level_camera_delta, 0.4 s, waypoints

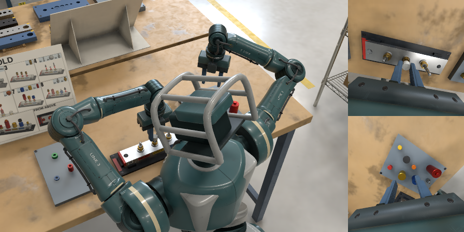R 174 992 1153, 0 100 0, 96 0 -28, 48. L -32 1054 928, 0 100 0, 88 0 48, 20. Base. Camera 1138, 2 72 70, 100 -3 0

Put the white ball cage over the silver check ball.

R500500500 L500513500500500500480 B500500500
